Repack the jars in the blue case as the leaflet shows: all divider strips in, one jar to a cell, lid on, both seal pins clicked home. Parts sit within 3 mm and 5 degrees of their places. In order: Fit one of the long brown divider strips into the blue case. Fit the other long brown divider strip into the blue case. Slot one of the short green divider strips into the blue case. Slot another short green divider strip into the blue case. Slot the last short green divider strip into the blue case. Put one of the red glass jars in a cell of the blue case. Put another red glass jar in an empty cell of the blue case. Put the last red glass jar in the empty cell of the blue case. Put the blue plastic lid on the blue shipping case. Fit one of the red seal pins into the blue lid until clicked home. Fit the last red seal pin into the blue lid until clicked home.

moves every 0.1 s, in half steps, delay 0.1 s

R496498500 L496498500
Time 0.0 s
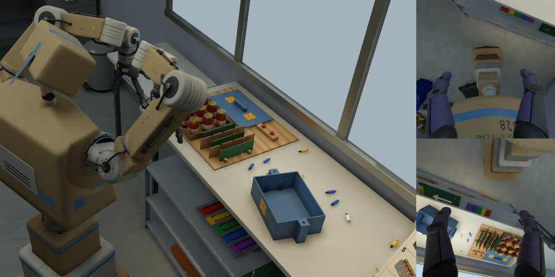C537 R481723552500600500421500562126t500426646i500574647e496655498 L447728604500600500579500438126t500575646i500426647e389660601

R496494500 L496494500
R496484500e513498513 L496484500e499486497
R497472498e521490520 L497472498e498470496
R498460499e516474516 L497460498e496458495
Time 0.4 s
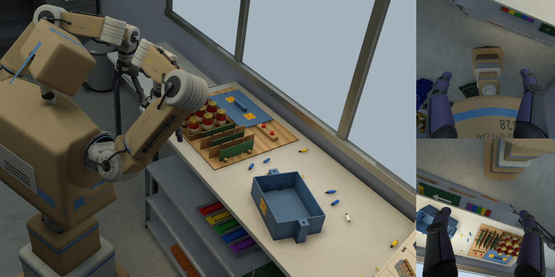C537 R481720552500600500421500562126t500426646i500574647e498654500 L447725604500600500579500438126t500575646i500426647e388657600

R498450499e502460508 L496450500e496452491
R496444500e493452503 L496444500e497450489
R496446500e493452503 L496446500e498454492
R496450500e496456502 L497452501e499456495
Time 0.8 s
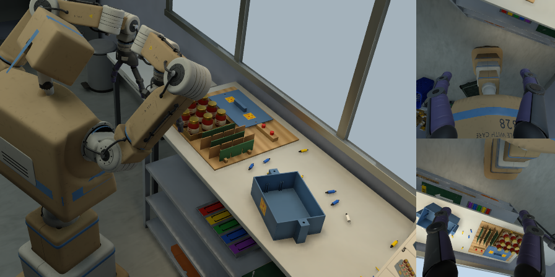C537 R481710552500600500421500562126t500426646i500574647e498645500 L447714604500600500579500438126t500575646i500426647e387646598

R496454500e498456503 L497454501e499456497
R496454500e501456503 L496456500e501456498
R496456500e501458503 L497456498e500456500
R496454500e501456503 L496454500e500456500
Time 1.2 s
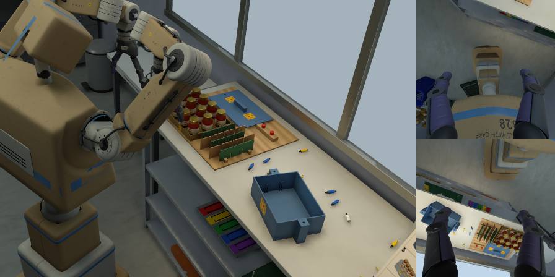C537 R481700552500600500421500562126t500426646i500574647e498635500 L447705604500600500579500438126t500575646i500426647e387636598

R497454498e499456502 L496454500e499456497
R497454501e499456502 L496454500e501456498
R497452501e499456502 L496452500e499456497
R496454500e501458503 L496456500e501458498
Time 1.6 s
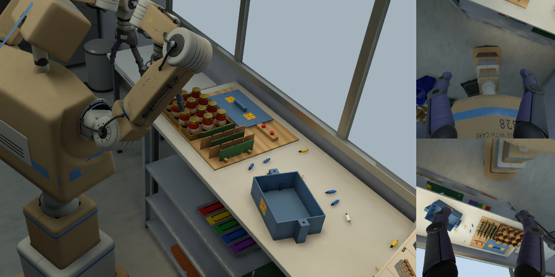C537 R481691552500600500421500562126t500426646i500574647e498626500 L447696604500600500579500438126t500575646i500426647e386627597

R496454500e501458503 L496456500e501456498
R496458500e502458504 L497458498e500456500
R497466498e507462504 L497464498e500458504
R497478498e508474502 L496478500e501470505
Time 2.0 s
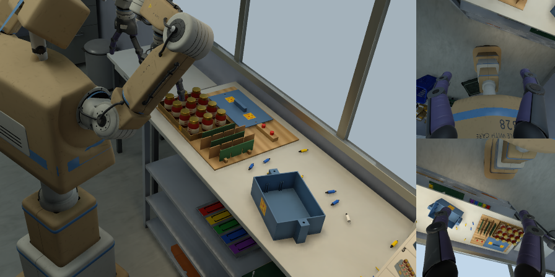C537 R481683552500600500421500562126t500426646i500574647e498617500 L447688604500600500579500438126t500575646i500426647e385617597

Le501488503
hold
R496496500 L496496500
hold
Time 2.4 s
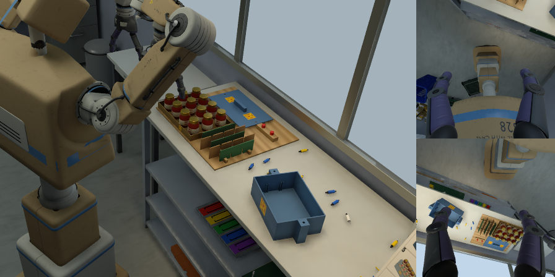C537 R481682552500600500421500562126t500426646i500574647e499616500 L447687604500600500579500438126t500575646i500426647e385615598

hold
B500500499
B501500495
B504499489
B506498481
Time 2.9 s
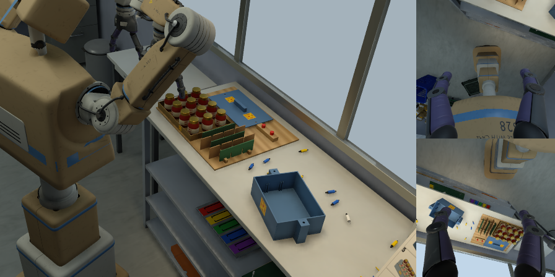C537 R481682551500600500422500562126t500426646i500574647e498616500 L447687604500600500578500438126t500575646i500426647e386615598

B508497474
B510496466
B512495459
B514495453
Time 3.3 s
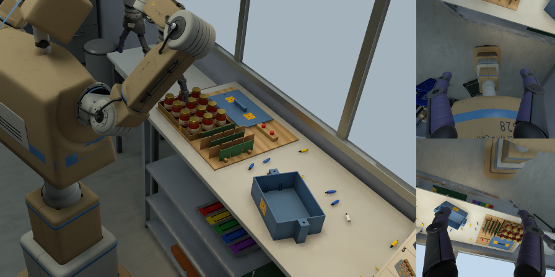C537 R485682547500600500426500568126t500426646i500574647e499616494 L455687602500600500574500432126t500575646i500426647e393615600

B516494446
B518493440
B520492435
B521492430
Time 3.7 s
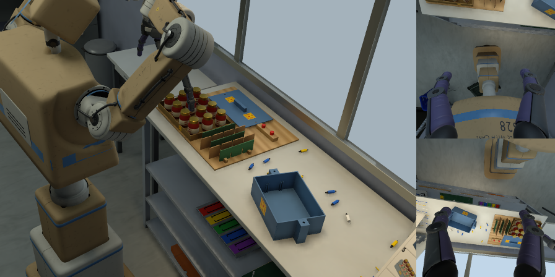C537 R493682535500600500439500580126t500426646i500574647e497616479 L473687594500600500561500420126t500575646i500426647e415615603

B522491425
B523491422
B524490418
B525490417
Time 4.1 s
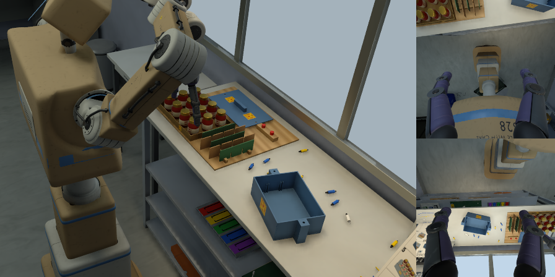C537 R500682518500600500458500591126t500426646i500574647e491616462 L493687581500600500542500409126t500575646i500426647e439615602

B526490415
B526489413
B525489413
B526489412
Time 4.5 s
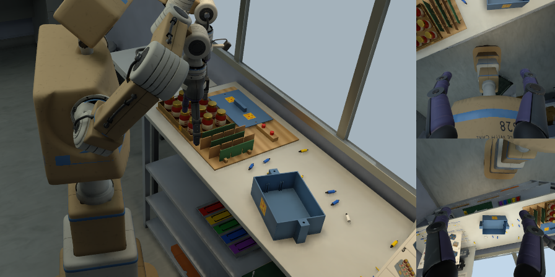C537 R503682499500600500482500598126t500426646i500574647e480616446 L512687560500600500518500402126t500575646i500426647e465615594

B526490414
B525490415
B524490417
B524490420
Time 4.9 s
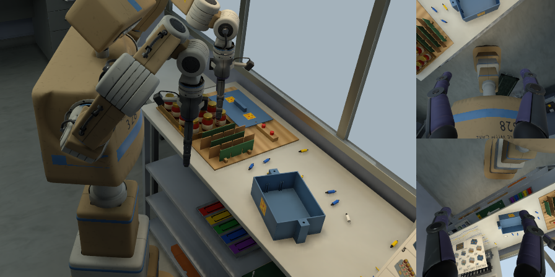C537 R501682478500600500507500600126t500426646i500574647e466616433 L525687535500600500493500400126t500575646i500426647e488615581

B523491424
B522491427
B520492431
B519492436
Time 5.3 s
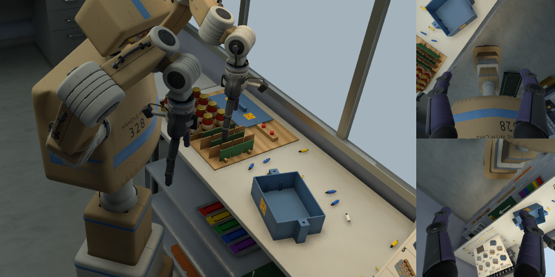C537 R496682463500600500526500596126t500426646i500574647e455616426 L531687515500600500474500404126t500575646i500426647e501615569

B517493443
B516494448
B513495455
B511496461
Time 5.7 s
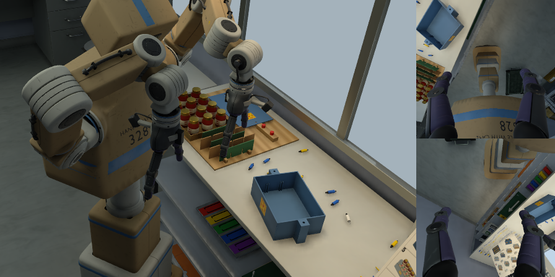C537 R489682450500600500543500590126t500426646i500574647e442616422 L532687495500600500457500410126t500575646i500426647e512615554

B509497468
B507498477
B505498484
B503499491
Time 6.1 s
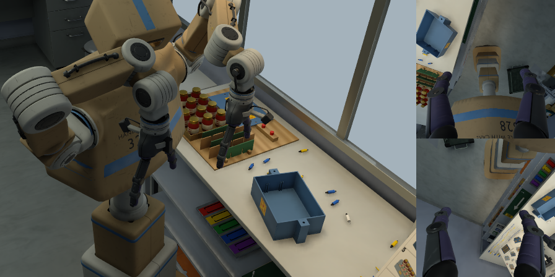C537 R484682444500600500552500586126t500426646i500574647e434616420 L532687484500600500448500414126t500575646i500426647e518615544

hold
L499498504
hold
hold
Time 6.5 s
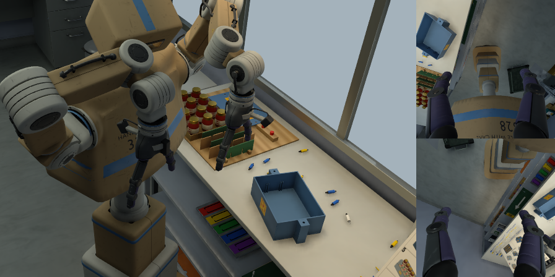C537 R483682443500600500552500585126t500426646i500574647e434616420 L532687483500600500447500415126t500575646i500426647e518615544

hold
E502500
E516504
E542510
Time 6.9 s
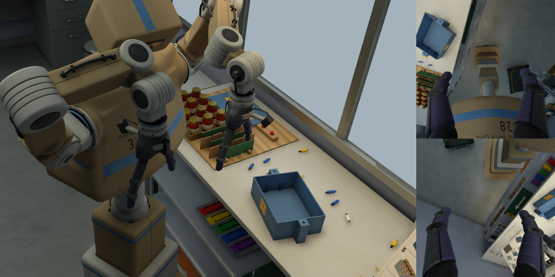C537 R484682443500600500552500585126t500426646i500574647e434616420 L532687483500600500448500415126t500575646i500426647e518615544

E576518
E609525
E634531
E647534
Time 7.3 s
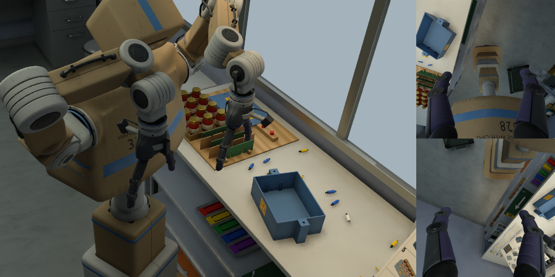C537 R484682443500600500552500585126t500426646i500574647e434616420 L532687483500600500448500415126t500575646i500426647e518615544

E648534
E637532
E615526
E583519
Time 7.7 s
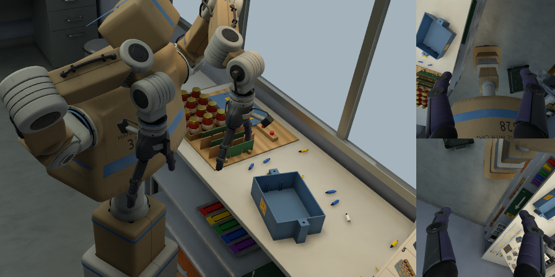C537 R484682443500600500552500585126t500426646i500574647e434616420 L532687483500600500448500415126t500575646i500426647e518615544

hold
hold
hold
hold
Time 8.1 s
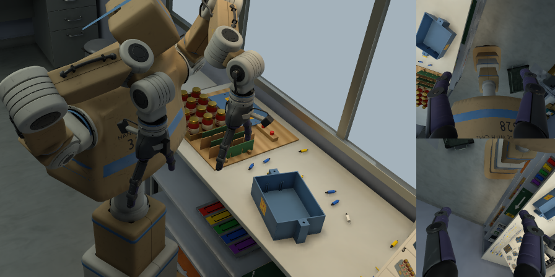C537 R483682443500600500552500585126t500426646i500574647e434616420 L532687483500600500448500415126t500575646i500426647e518615544

hold
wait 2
L516510527500494500500t500491500i500510500
L535526552500490500500t500488500i500512500
L550540572500486500500t500489500i500511500
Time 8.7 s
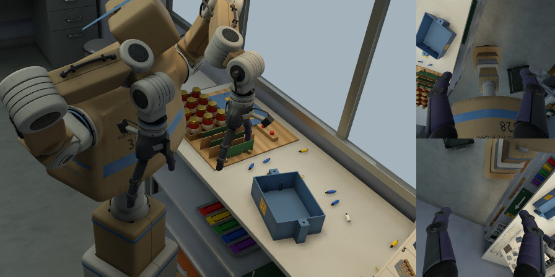C537 R483682443500600500552500585126t500426646i500574647e434616420 L533687485500600500449500414126t500573646i500428647e520615545

L558544582500482500500t500491499i500510499
L560548589500480500500t500493500i500511500
L560548589500482500500t500494500i500511500
L561548587500482498500t500494500i500512500
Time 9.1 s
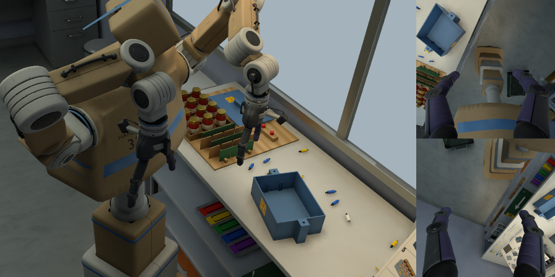C537 R484682444500600500552500585126t500426646i500574647e434616420 L545697500499600500460500409099t500559646i500443647e534615558

L561546585500480498500t500494500i500512500
L561548587500480500500t500493500i500512500e557532563
L561548587500482500500t500492500i500512500e560544564
L563548588500482498500t500492500i500512500e558550564
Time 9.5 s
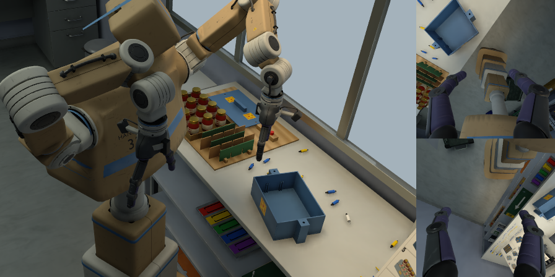C537 R483682443500600500552500585126t500426646i500574647e434616420 L557707518499600499472499404078t500552646i500457647e546620572

L563548588500480498500t500492500i500512500e552556564
L559548587502480499500t500492500i500512500e540552561
L559548587502480499500t500491500i500512500e527544558
L559548587500480498500t500488500i500512500e524548562
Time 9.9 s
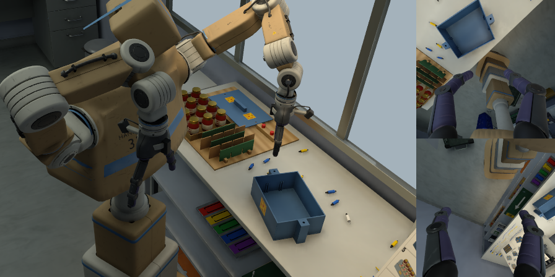C537 R484682444500600500552500585126t500426646i500574647e434616420 L571718536499600500486499401055t500542646i500470647e557631587

L555550588500480498500t500488500i500512500e522554563
L548550590500478498500t500488500i500507500
L545552593500476498500t500488500i500506500
L539552594500476498500t500488500i500504500
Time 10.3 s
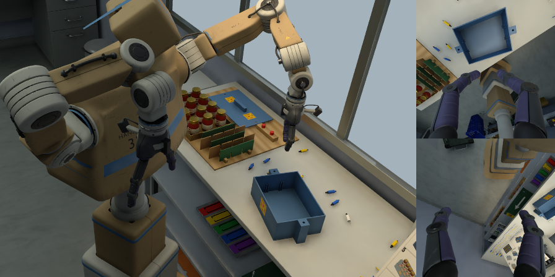C537 R484682444500600500552500585126t500426646i500574647e434616420 L583729554499600500501500400028t500528646i500483647e560641601

L530550594500476498500t500493500i500502500e497556561
L521552600500476498500t500491497i500516494
L512554602500476498500t500495500i500501500
L498552598502480499500t500490496i500514494e478556565
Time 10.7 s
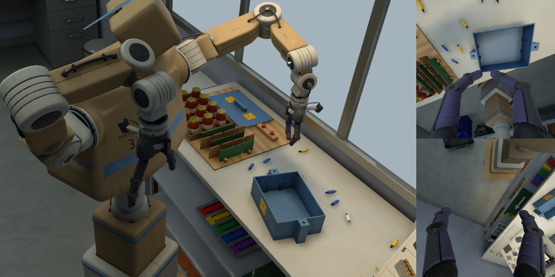C537 R484682444500600500552500585126t500426646i500574647e434616420 L590741575499600499519499402012t500516646i500488646e559653616

L484552597502484499500t500499501i500494502
L466550595500486498500t500501501
L452548593500484500500e444568577
L438540584500486500500e433570570
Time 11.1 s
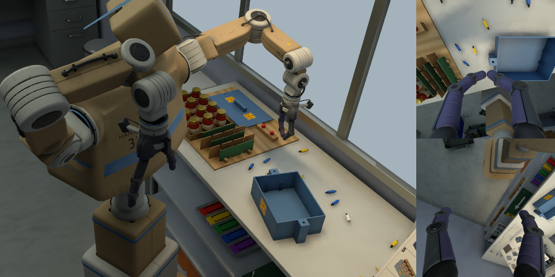C537 R484682444500600500552500585126t500426646i500574647e434616420 L587753596500600499531499405003t500511645i500492645e552665631

L427538581502486499500e422562567
L420534573502486499500e418544558
L414534574502486500500e409524554
L412534573502486500500e406502547
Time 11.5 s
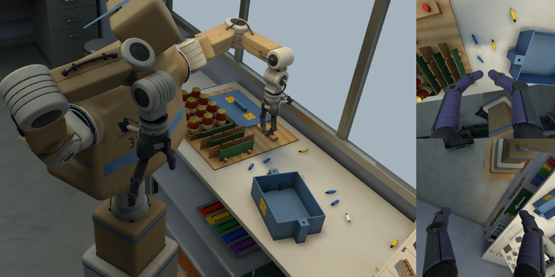C537 R484682444500600500552500585126t500426646i500574647e434616419 L571762615500600499542499409008t500513646i500488646e530679648

L414534574502486500500e410488538
L417536570500486500500e417476529
L422542565500486500500e427480519
L438548553500490500500
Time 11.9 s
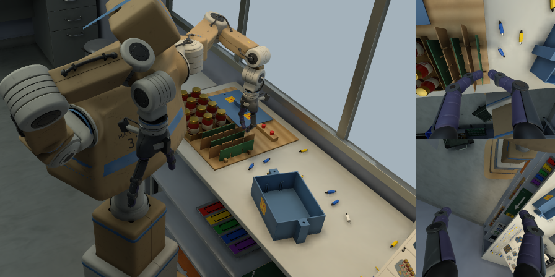C537 R484682444500600500552500585126t500426646i500574647e434616420 L554771630500600500551500414008t500513646i500488646e512676654

L459548533
L477532517
L491510504
hold
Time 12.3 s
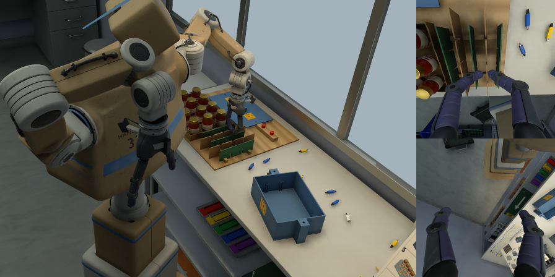C537 R484682444500600500552500585126t500426646i500574647e434616420 L547779636500600500554500416008t500513646i500488646e508676655

hold
hold
hold
L498496500
L497494497
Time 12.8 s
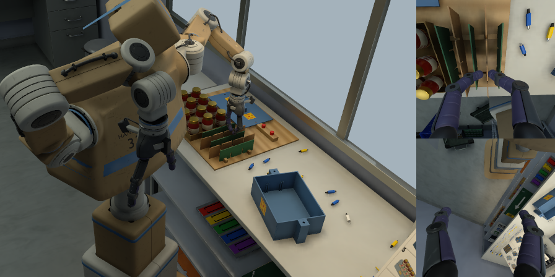C537 R484682444500600500552500585126t500426646i500574647e434616420 L546779636500600500554500416008t500513646i500488646e508676655

hold
hold
hold
L502520499
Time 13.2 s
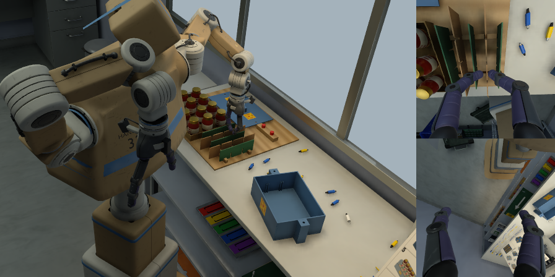C537 R484682444500600500552500585126t500426646i500574647e434616420 L546779636500600500554500416008t500513646i500488646e508676655

L506542499
L508548500e531518493
L504542499502500499500
L500536498
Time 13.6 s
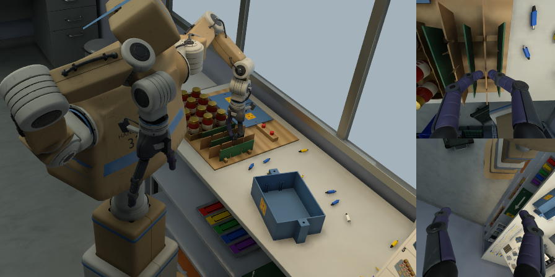C537 R484682444500600500552500585126t500426646i500574647e434616420 L548789636500600500554500416008t500513646i500488646e515679654

L498528500e533496492
L496514499
L496502499
hold
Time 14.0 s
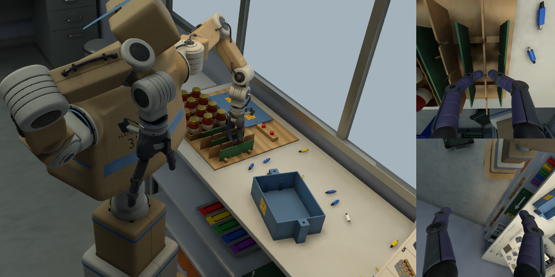C537 R484682444500600500552500585126t500426646i500574647e434616420 L548793636500600501554501416008t500513646i500488646e519679652

Lt500495500i500504500
hold
Lt500495500
Lt500495500i500504500
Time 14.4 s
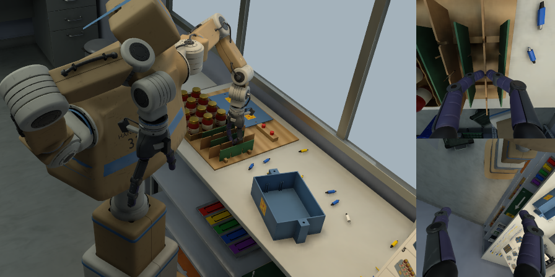C537 R484682444500600500552500585126t500426646i500574647e434616420 L548793636500600501554500416001t500508646i500491646e519679653

Lt500499499i500502499
Lt500495497i500508496
Lt500492495i500514493
Lt500490495i500515493
hold
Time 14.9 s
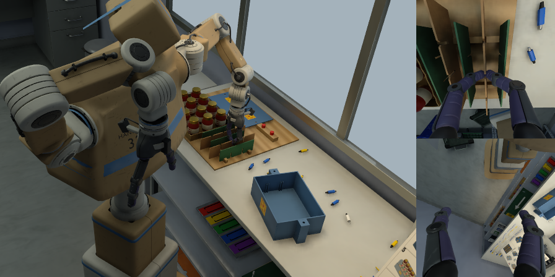C537 R484682444500600500552500585126t500426646i500574647e434616420 L548793636500600501554500416000t500507645i500492646e519679653

hold
L499464498
L499428496
L502404490
L509402480500498500500e473482508
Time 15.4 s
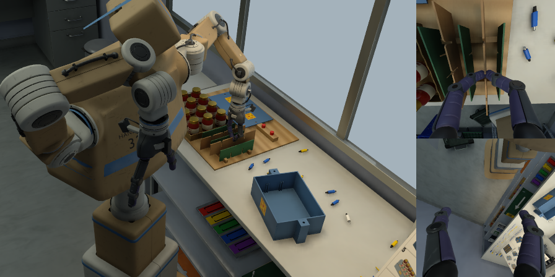C537 R484682444500600500552500585126t500426646i500574647e434616420 L548786636500600500554500416000t500507645i500493645e514677654

L521422466500486500500
L533448450500472500500
L541472434502466500500
L548486421502464499500
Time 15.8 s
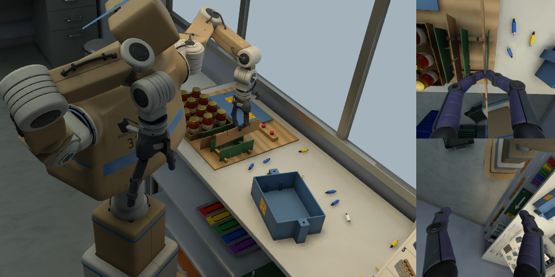C537 R484682444500600500552500585126t500426646i500574647e434616420 L554770628501600501565500424000t500507645i500493645e517674653

L552492416502462499500
L550494415500462498500
L552494414500462498500
L552496414502462499500
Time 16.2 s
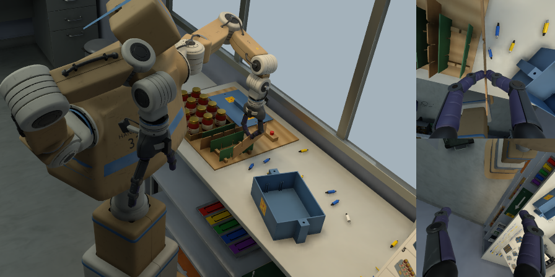C537 R484682444500600500552500585126t500426646i500574647e434616420 L565769610502600502582500443000t500507645i500493645e537676644

L552496416502462499500
L552494414502460499500
L552494414502462499500e576498418
L552496414502462499500
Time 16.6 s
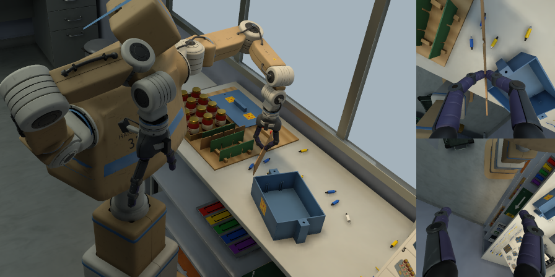C537 R484682444500600500552500585126t500426646i500574647e434616420 L576769593501600505595501468000t500507645i500493645e554677629

L554496414500462498500
L552496414500462498500e554494404
L552494416502462499500e548486397
L552494414502462499500e541486391
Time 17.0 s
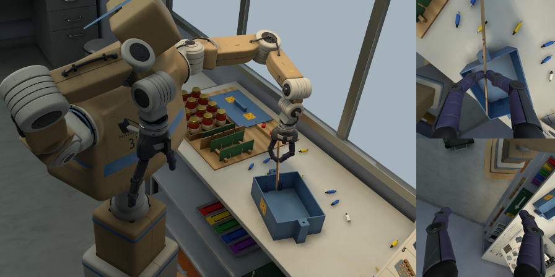C537 R484682444500600500552500585126t500426646i500574647e434616420 L587769578500600506600501491000t500507645i500493645e563676615

L549496419502464499500e531494392
L548494423502466499500e520496392
L539494435502472499500e514498402
L525496457500482498500e506502434
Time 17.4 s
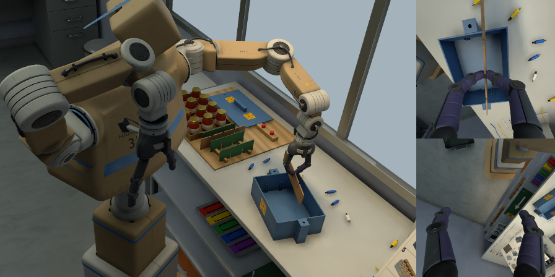C537 R484682444500600500552500585126t500426646i500574647e434616420 L598768560498600507598501518000t500507645i500493645e570674592

L512494478500490498500
L501496494
hold
hold
